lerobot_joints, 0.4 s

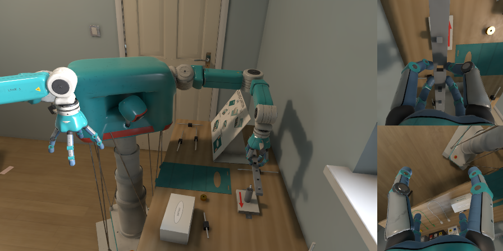R joints 89 65 -61 127 109 -96 4, 338 -199 332, -1 0 -100, 20 98 0, 126, tips 0 -73 123, 72 0 123, 0 72 123, -72 0 123. L joints 51 82 -52 102 -90 85 -46, 431 442 183, -1 0 -100, 23 -97 0, 30, tips 0 21 122, 23 0 122, 0 -22 123, -22 0 123. Torso joints 460. Base. Camera 1049 -148 780, -79 37 -49, 39 92 5
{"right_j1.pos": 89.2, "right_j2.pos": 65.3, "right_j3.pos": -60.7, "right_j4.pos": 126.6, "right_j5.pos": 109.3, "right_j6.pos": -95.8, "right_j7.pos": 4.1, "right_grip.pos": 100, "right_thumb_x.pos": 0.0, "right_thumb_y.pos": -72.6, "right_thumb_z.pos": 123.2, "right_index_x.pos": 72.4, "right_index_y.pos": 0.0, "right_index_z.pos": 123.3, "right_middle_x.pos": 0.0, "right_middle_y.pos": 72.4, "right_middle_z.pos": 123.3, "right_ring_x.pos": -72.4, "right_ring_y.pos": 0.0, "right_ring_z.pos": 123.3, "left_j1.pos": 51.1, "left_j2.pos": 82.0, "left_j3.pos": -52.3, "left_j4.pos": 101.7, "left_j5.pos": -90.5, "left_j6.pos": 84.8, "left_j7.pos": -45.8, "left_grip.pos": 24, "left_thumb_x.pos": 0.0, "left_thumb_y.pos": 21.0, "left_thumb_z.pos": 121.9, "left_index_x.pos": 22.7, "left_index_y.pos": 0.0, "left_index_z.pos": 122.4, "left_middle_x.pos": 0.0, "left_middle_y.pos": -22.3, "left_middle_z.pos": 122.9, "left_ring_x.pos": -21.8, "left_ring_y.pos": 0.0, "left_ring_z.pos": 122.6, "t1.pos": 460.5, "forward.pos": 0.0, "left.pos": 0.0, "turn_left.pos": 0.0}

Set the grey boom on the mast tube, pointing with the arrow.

{"right_j1.pos": 89.2, "right_j2.pos": 65.3, "right_j3.pos": -60.7, "right_j4.pos": 126.6, "right_j5.pos": 109.3, "right_j6.pos": -95.7, "right_j7.pos": 4.1, "right_grip.pos": 100, "right_thumb_x.pos": 0.0, "right_thumb_y.pos": -72.5, "right_thumb_z.pos": 123.2, "right_index_x.pos": 72.3, "right_index_y.pos": 0.0, "right_index_z.pos": 123.3, "right_middle_x.pos": 0.0, "right_middle_y.pos": 72.3, "right_middle_z.pos": 123.3, "right_ring_x.pos": -72.3, "right_ring_y.pos": 0.0, "right_ring_z.pos": 123.3, "left_j1.pos": 52.1, "left_j2.pos": 79.5, "left_j3.pos": -52.9, "left_j4.pos": 102.0, "left_j5.pos": -91.7, "left_j6.pos": 85.5, "left_j7.pos": -9.2, "left_grip.pos": 12, "left_thumb_x.pos": 0.0, "left_thumb_y.pos": -3.6, "left_thumb_z.pos": 107.2, "left_index_x.pos": -12.3, "left_index_y.pos": -1.0, "left_index_z.pos": 97.4, "left_middle_x.pos": 0.0, "left_middle_y.pos": 14.8, "left_middle_z.pos": 96.6, "left_ring_x.pos": 13.2, "left_ring_y.pos": -1.0, "left_ring_z.pos": 97.6, "t1.pos": 460.7, "forward.pos": 0.0, "left.pos": 0.0, "turn_left.pos": 0.0}
